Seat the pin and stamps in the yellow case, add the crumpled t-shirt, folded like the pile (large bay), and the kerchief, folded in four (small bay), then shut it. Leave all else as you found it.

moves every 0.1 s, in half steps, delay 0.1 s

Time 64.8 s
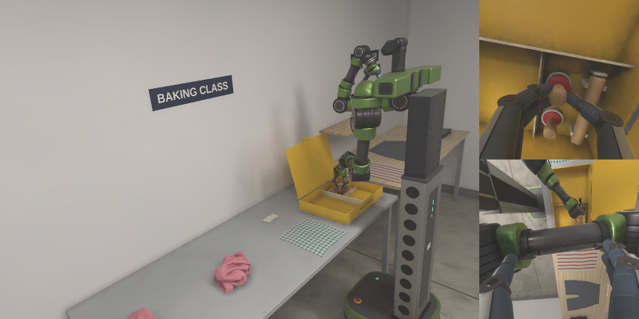C518 R694576741500600499433501574126t500425646i512574647m488574647e661600776 L652742763502600498426502567017t500517644i512483646m488484646e651677667

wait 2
L501500497
L501502497t500481493i500519492
L501506497
L501508497
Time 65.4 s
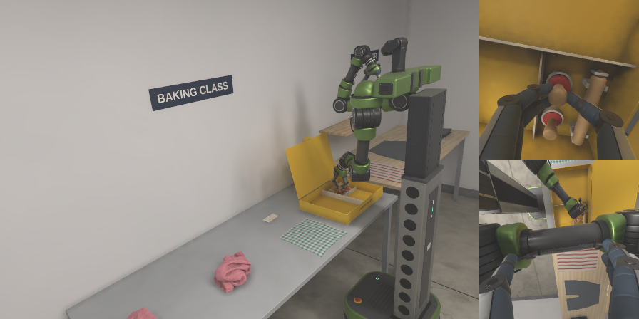C518 R694576741500600499433501574126t500425646i512574647m488574647e661600776 L653743763502600498426502567017t500518645i512483646m488484646e651677667

L499510498
L501512497
L499512498
L501512497
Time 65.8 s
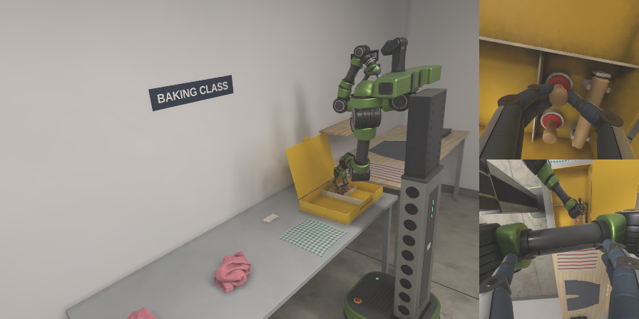C518 R694576741500600499433501574126t500425646i512574647m488574647e661600776 L653744763502600498426502567017t500519645i512484646m488485646e651677668

hold
hold
hold
hold
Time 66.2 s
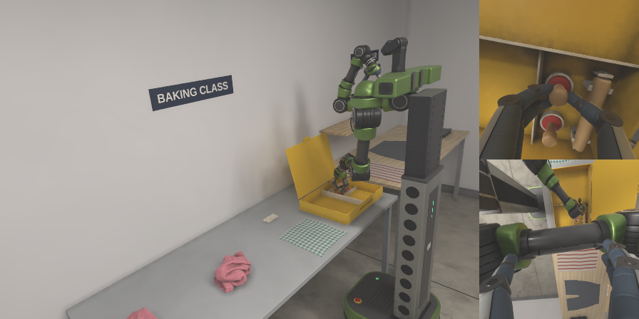C518 R694576741500600499433501574126t500425646i512574647m488574647e661600776 L653746763502600499426502567017t500518645i512483646m488485646e651677668

L499502498t500484494i500514495m500514494
L499500498t500495498i500505498m500505498
Lt500501500i500499500m500499500
Lt500502500i500498500m500498500
Lt500503500i500497500m500497500
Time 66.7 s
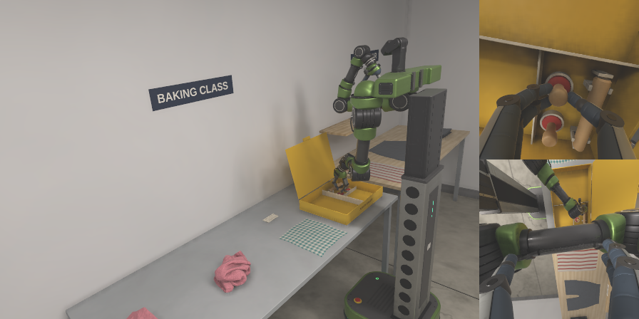C518 R694576741500600499433501574126t500425646i512574647m488574647e661600776 L653746763502600498426502567020t500520645i512482646m488483646e651677668

Lt500504500i500497500m500497500
Lt500512500i500488500m500486500
Lt500510500
Li500492500m500491500
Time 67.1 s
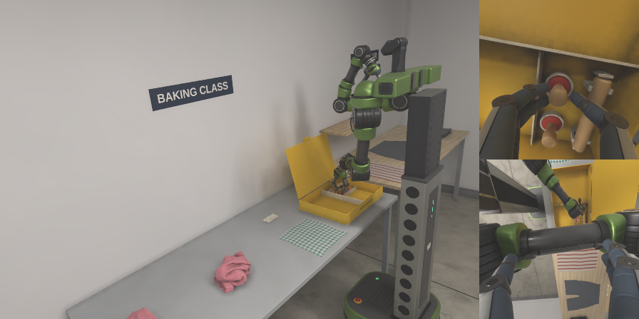C518 R694576741500600499433501574126t500425646i512574647m488574647e661600776 L653746763502600498426502567036t500528645i512474646m488475647e651677668

Lt500502500
L501496496t500504500i500496500m500496500
L501482496t500512500i500488500m500488500
L500468494503500501500t500520500i500480500m500480500
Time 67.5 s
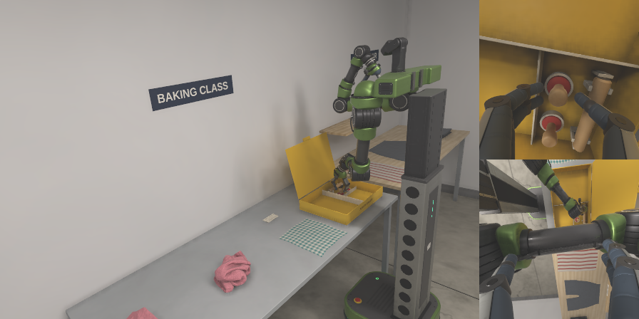C518 R694576741500600499433501574126t500425646i512574647m488574647e661600776 L653745763502600498426502567053t500536645i512466646m488466647e651677668

L498456494t500525500i500475500m500475500
L495452491503498503500t500526500i500477500m500473500
L478452474501492504500t500524500i500479500m500475499
L458454454501484502500
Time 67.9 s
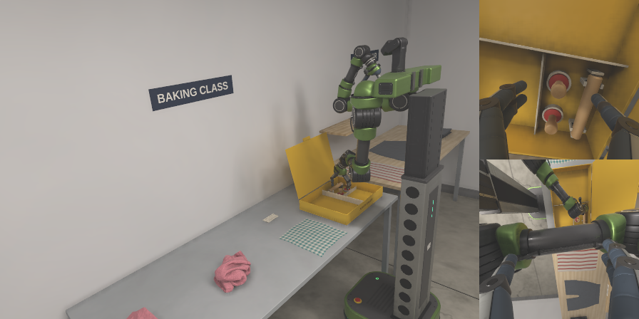C518 R694576741500600499433501574126t500425646i512574647m488574647e661600776 L652737762500600500425500566115t500567646i512437647m488434647e650678665

L442454440500478500500t500508500i500491500
L436452434500476500500i500494500
L436452434500476500500
L436452434498476501500
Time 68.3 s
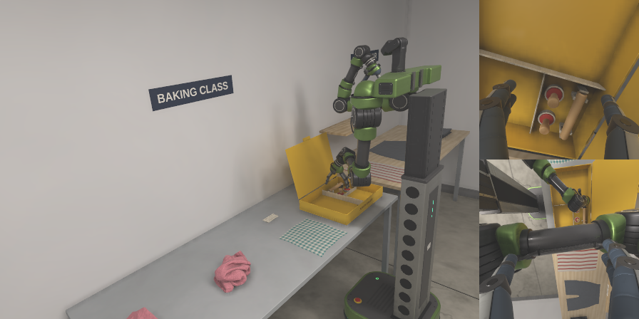C518 R694576741500600499433501574126t500425646i512574647m488574647e661600776 L642730753500600500417500556126t500575646i512426647m488426646e648680658

L436454436498474501500
L436454434498474501500
L427456428499472504500
L419458423500468506500
